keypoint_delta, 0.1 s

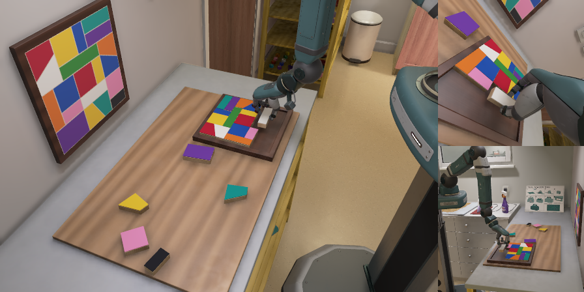R 148 677 913, 10 98 15, -85 0 53, 13, tips 15 27 124, 15 66 125, 7 44 65. Base. Camera 746, 0 66 75, 100 0 0

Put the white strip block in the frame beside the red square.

R502504502487500504509500491t501506499i501494499m500500500 B500500500
